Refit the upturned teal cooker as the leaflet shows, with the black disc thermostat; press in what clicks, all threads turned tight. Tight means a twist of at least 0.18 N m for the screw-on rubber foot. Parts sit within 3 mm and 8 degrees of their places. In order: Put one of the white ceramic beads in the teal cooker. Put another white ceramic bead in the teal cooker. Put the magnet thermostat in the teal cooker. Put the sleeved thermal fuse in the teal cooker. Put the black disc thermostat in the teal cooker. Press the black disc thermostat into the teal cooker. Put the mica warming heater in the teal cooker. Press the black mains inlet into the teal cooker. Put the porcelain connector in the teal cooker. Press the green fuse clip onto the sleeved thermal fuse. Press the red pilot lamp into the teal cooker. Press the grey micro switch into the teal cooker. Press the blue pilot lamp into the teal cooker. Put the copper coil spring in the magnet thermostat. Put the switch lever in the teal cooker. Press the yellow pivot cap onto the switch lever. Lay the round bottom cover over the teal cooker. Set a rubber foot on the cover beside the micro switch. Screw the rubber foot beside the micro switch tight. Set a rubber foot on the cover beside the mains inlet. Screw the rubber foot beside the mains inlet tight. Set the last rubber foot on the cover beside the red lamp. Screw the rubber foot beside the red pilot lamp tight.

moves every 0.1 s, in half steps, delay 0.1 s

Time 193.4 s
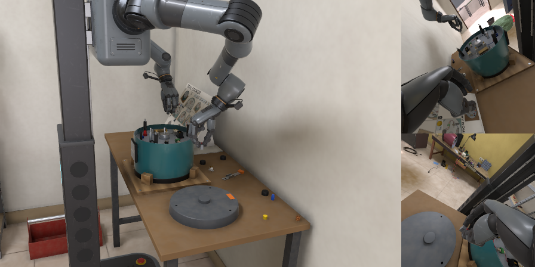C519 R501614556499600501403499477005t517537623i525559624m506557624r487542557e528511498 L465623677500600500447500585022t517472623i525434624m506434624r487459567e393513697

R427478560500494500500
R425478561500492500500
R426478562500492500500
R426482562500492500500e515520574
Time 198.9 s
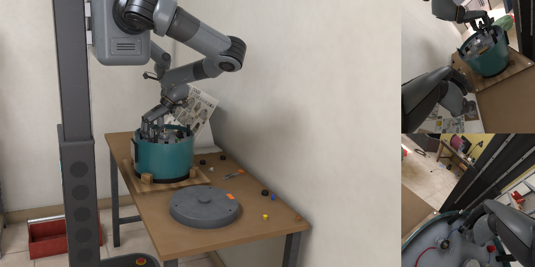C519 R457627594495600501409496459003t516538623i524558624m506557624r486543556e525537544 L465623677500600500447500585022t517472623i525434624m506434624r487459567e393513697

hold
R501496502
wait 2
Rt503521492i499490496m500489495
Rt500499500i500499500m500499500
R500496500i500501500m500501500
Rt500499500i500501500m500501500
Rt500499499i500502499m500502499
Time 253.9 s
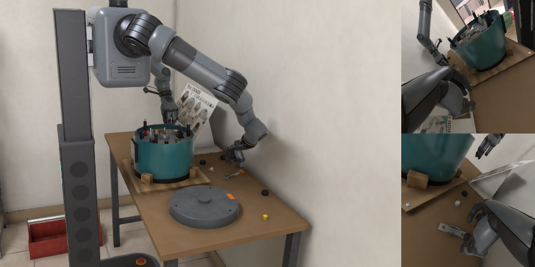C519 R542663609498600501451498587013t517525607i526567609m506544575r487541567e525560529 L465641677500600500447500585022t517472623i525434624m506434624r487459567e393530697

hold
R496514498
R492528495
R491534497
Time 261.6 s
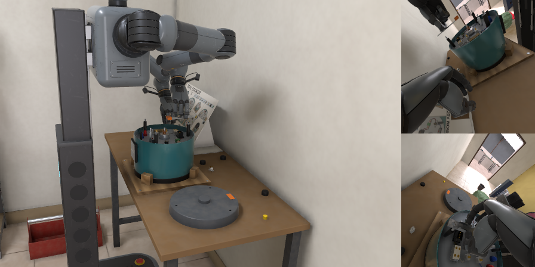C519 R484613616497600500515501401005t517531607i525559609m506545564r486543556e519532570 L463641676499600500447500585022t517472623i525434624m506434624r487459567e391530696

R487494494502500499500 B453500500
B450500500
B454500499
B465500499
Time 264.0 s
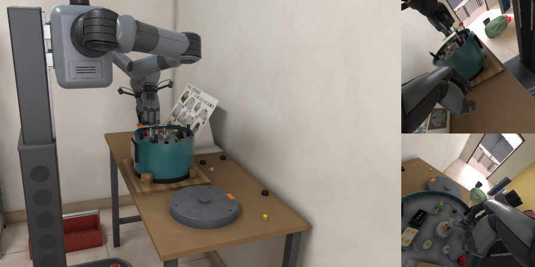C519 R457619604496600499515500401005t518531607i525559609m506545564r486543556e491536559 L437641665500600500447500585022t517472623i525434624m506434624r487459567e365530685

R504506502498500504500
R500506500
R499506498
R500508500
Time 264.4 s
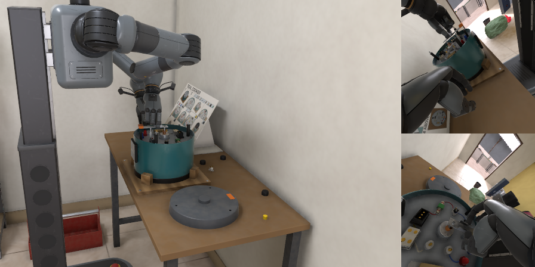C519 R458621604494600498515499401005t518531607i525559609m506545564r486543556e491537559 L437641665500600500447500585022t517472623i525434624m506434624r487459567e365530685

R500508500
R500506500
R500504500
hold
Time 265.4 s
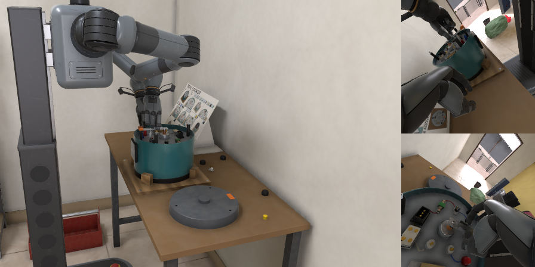C519 R458623605494600498515499401005t518531607i525559609m506545564r486543556e490538560 L437641665500600500447500585022t517472623i525434624m506434624r487459567e365530685

R500510500
Rt501505499i500494497
Rt500500501i500500501
Rt500499500i500501500
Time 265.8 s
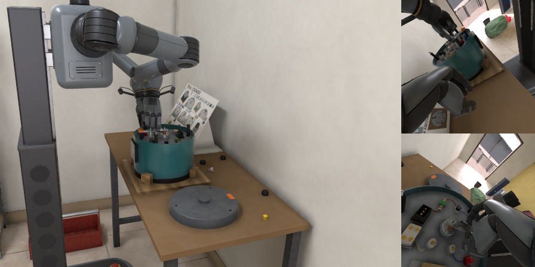C519 R458625605494600498515499401005t517530607i525559609m506545564r486543556e490539560 L437641665500600500447500585022t517472623i525434624m506434624r487459567e365530685

Rt500498500i500502500
R501502497t500498500i500502500
Rt500498500i500502500
hold
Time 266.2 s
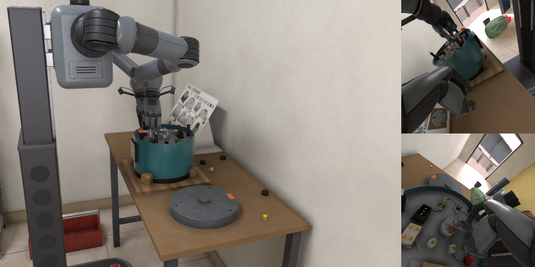C519 R458625605494600498515499401009t517528608i525562609m506545564r486543556e490539560 L437641665500600500447500585022t517472623i525434624m506434624r487459567e365530685

Ri500502500m500499502r500499502
R500490500t500501500m500500506r500499505
R500474500502500499500m500500506r500498506
R500464500502500496500m500500506r500499506
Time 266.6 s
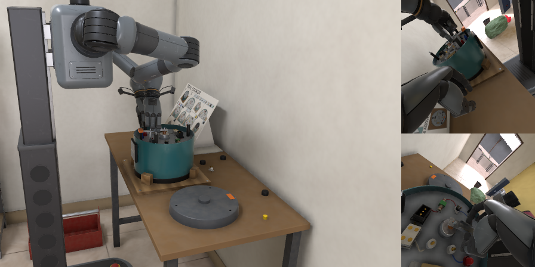C519 R458623604494600498515499401010t517527607i525564609m506544568r487541560e491538559 L437641665500600500447500585022t517472623i525434624m506434624r487459567e365530685

R497464499503500493500m500499505r500499505
R497476499503500493500m500499504
R499490498r500500502
R500498500
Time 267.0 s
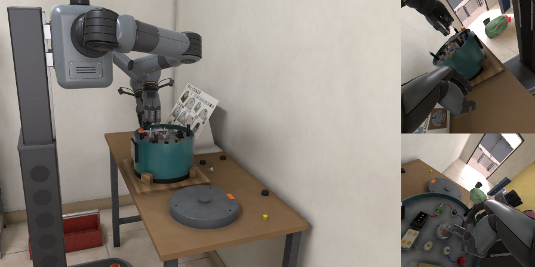C519 R458617604498600500515501401009t517528607i525564609m506544573r487540566e492535559 L437641665500600500447500585022t517472623i525434624m506434624r487459567e365530685

Rm500500501
hold
R500486500e503486501
R500464500e506466501
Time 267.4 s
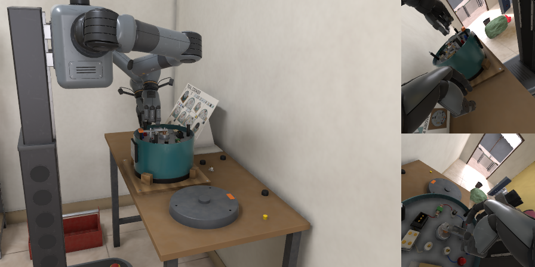C519 R458617604498600500515500401009t517528607i525564609m506543575r487540566e492535559 L437641665500600500447500585022t517472623i525434624m506434624r487459567e365530685

R499462498e506462501
hold
R500496500
hold
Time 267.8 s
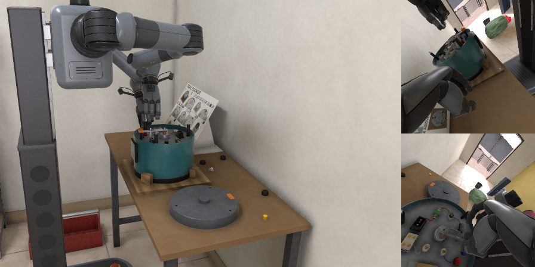C519 R458611604498600500515501401009t517528607i525564609m506543575r487540566e492529559 L437641665500600500447500585022t517472623i525434624m506434624r487459567e365530685

hold
Rt500500501i500502502
Rt500494508i501510510
Rt499479515i502525515
Rt500467513i503532511
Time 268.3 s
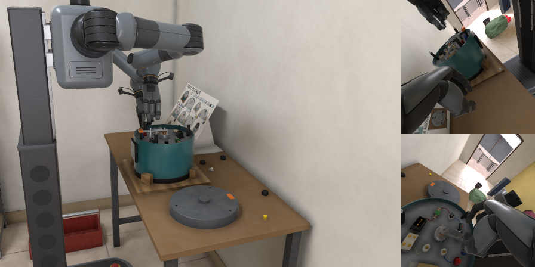C519 R458611604498600500515500401017t517524613i526571617m506543575r487540566e492529559 L437641665500600500447500585022t517472623i525434624m506434624r487459567e365530685

Rt500469506i502527504
Rt501481500i502516499
Rt501491498
Rt500496499
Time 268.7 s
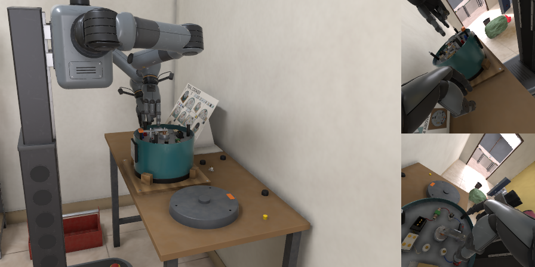C519 R458611605498600500515500401068t517490623i529605624m506543575r487540566e492529559 L437641665500600500447500585022t517472623i525434624m506434624r487459567e365530685

hold
hold
hold
B505500499
B517500499
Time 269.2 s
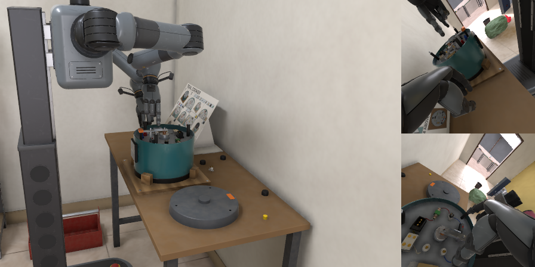C519 R458611605498600500515500401071t517487622i529605624m506543575r487540566e493529560 L437641665500600500447500585022t517472623i525434624m506434624r487459567e365530686

B530500500
L508504505 B536500500
B532500500
B518500500
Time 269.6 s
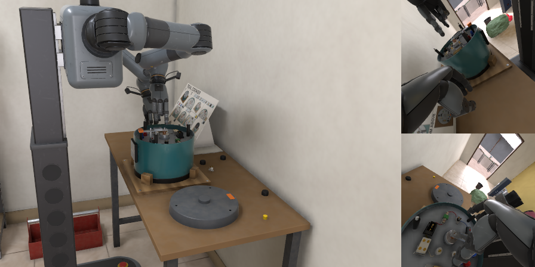C519 R470611610498600500515500401071t517487622i529605624m506543575r487540566e506529565 L450641670500600500447500585022t517472623i525434624m506434624r487459567e378530691

R490496495502500499500
R480494491
hold
hold
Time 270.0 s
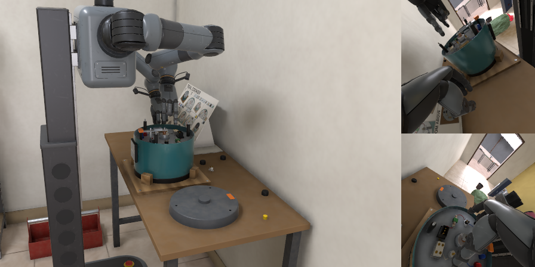C519 R472611610498600501515501401071t517487622i529605624m506543575r487540566e507529565 L451641671500600500447500585022t517472623i525434624m506434624r487459567e379530691

hold
hold
L503500501
hold
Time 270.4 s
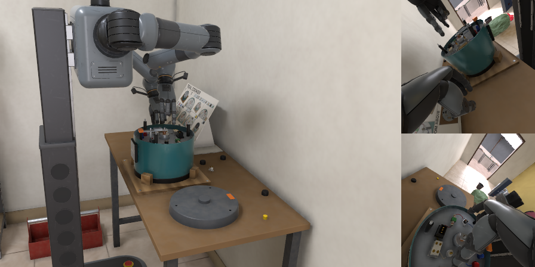C519 R473611611498600501515501401071t517487622i529605624m506543575r487540566e507529565 L452641672500600500447500585022t517472623i525434624m506434624r487459567e379530691

hold
R506500491500508500500t500501500i500499500
R522502486500518500500t500506502i499494501
R529502479500526500500t500511502i499489501
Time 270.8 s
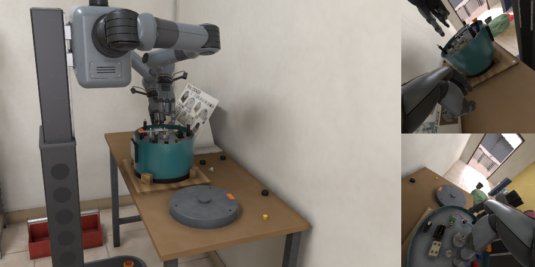C519 R473611609498600501510501401069t517488622i529604624m506543575r487540566e509529563 L451641671500600500447500585022t517472623i525434624m506434624r487459567e379530691

R532500472500532500500t500515501i499486501
R531498468500534500500t500513500i499487500
R533498467500536500500t500509500i499488500
R534502468500538500500t500510500i499489500
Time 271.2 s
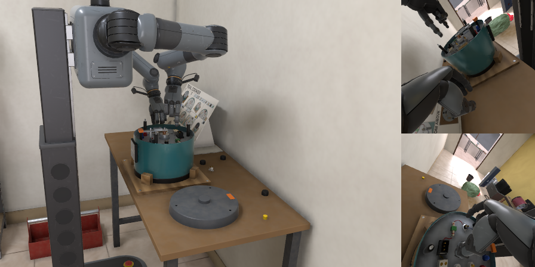C519 R479611604498600501489501401047t517503624i527589625m506543575r487540566e513529556 L452641671500600500447500585022t517472623i525434624m506434624r487459567e379530691

R537504469500536500500t500514500i499488500
R537504469498536501500i499488500e520494449
R536504467498536501500t500508500i499488500e516494451
R534506468500536500500t500507500i500494500e513498451
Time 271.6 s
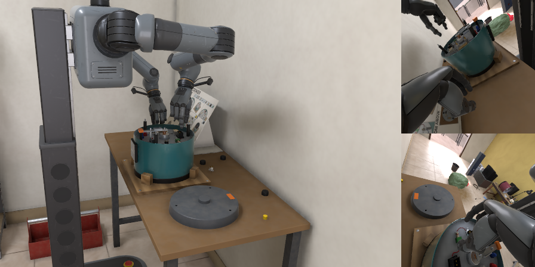C519 R488612596498600501458500409024t517518624i526572625m506543575r487540566e518529542 L452641671500600500447500585022t517472623i525434624m506434624r487459567e379530691

R534506468500536500500t500508500i500495500e512496449
R534508468500536500500t500501499i500495499
R534508468500536500500t500507498i499489497m500500498r500500498
R537508469500536500500t500501500i500499500m500501500r500500501
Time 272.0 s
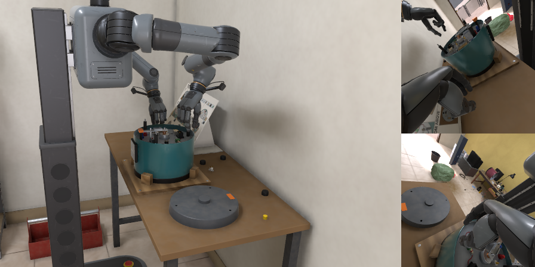C519 R496614589498600501435499424014t517524623i525564625m506543575r487540566e520528530 L452641671500600500447500585022t517472623i525434624m506434624r487459567e379530691

R537510469500536500500t500507499i500496499m500500499r500500499
R534510468500536500500t500499501i501506502m500500501r500500501
R534510468500536500500t500500501
R534510468500536500500
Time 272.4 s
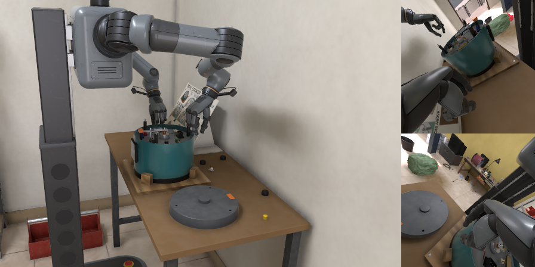C519 R504616582499600501417499445009t517527623i525563625m506544574r487540566e521529519 L452641671500600500447500585022t517472623i525434624m506434624r487459567e379530691

R534512468500536500500i500501500e497496454
R535512470500536500500e497492462
R536512467500536500500
R536512467500536500500
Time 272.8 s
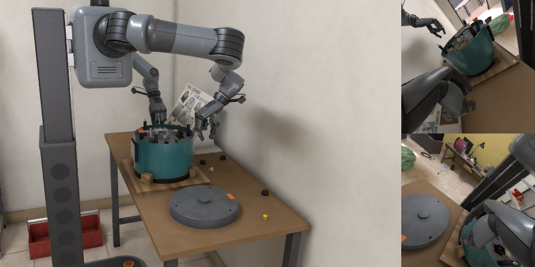C519 R511618576499600501406499467011t517527624i525566625m506544575r487540567e520528512 L452641671500600500447500585022t517472623i525434624m506434624r487459567e379530691

R535512470500536500500
R534514468500536500500
R536516467500536500500
R536516467500536500500
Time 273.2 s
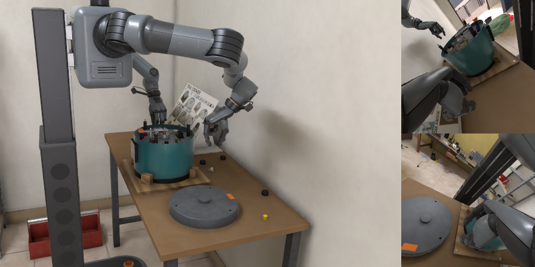C519 R520621568499600500400499498011t517527624i525565625m506544575r487540567e518529501 L452641671500600500447500585022t517472623i525434624m506434624r487459567e379530691

R535516470500536500500
R535516470500536500500
R536516467500536500500e490498473
R536518467500536500500e490494473
